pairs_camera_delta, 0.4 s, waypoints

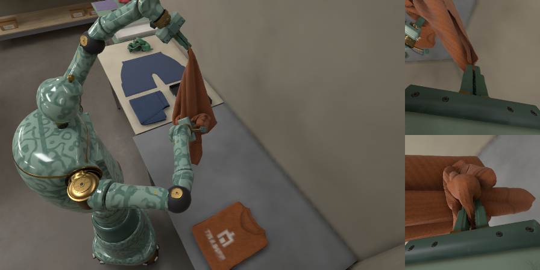R -46 -42 1215, 23 -18 96, 33 94 10, 11. L -61 -357 982, 64 50 59, 63 -78 -2, 3. Base. Camera 2193, 4 -62 -78

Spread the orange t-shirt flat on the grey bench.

R: position x=+0 y=+0 z=-1 grip=-5 | L: position x=-1 y=-2 z=-2 rotation rx=-0.2 ry=+0.2 rz=-0.3 grip=-1 | base forward=+0 left=+0 turn_left=+0.0
